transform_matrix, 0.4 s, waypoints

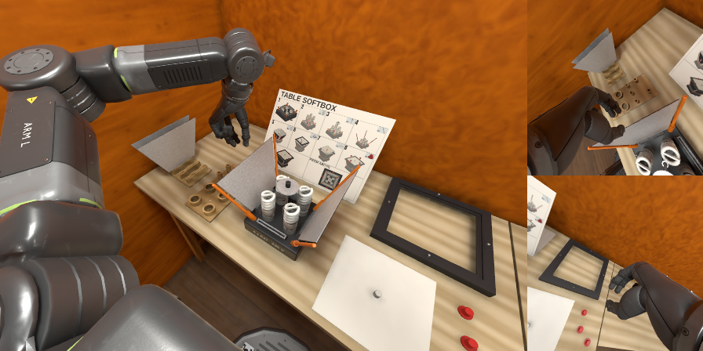R 426 -264 1141, 0 0 -100, 96 -27 0, 20, tips 15 29 124, 24 64 125, 6 64 125, -10 40 66, -21 40 59. L 441 335 1066, -2 -28 -96, -6 -96 28, 22, tips 15 -28 124, 24 -65 126, 7 -65 125, -10 -40 66, -22 -39 59. Base. Head 30 43. Camera 80 41 1394, 60 37 -71, 50 -86 -2
right matrix: 0.267 0.964 0.001 0.426 0.964 -0.267 0.000 -0.264 0.000 0.001 -1.000 1.141; gripper: 0.020; thumb: 0.015 0.029 0.124; index: 0.024 0.064 0.125; middle: 0.006 0.064 0.125; ring: -0.010 0.040 0.066; little: -0.021 0.040 0.059
left matrix: 0.998 -0.061 -0.021 0.441 -0.064 -0.958 -0.278 0.335 -0.003 0.279 -0.960 1.066; gripper: 0.022; thumb: 0.015 -0.028 0.124; index: 0.024 -0.065 0.126; middle: 0.007 -0.065 0.125; ring: -0.010 -0.040 0.066; little: -0.022 -0.039 0.059
base: 0.000 0.000 0.000
head: 0.530 0.758

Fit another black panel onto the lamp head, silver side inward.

right matrix: 0.267 0.964 0.000 0.426 0.964 -0.267 0.000 -0.263 0.000 0.000 -1.000 1.141; little: -0.022 0.040 0.058
left matrix: 0.997 -0.079 -0.013 0.447 -0.080 -0.981 -0.175 0.460 0.001 0.176 -0.984 1.124; thumb: 0.015 -0.029 0.124; middle: 0.007 -0.066 0.126; little: -0.021 -0.040 0.059
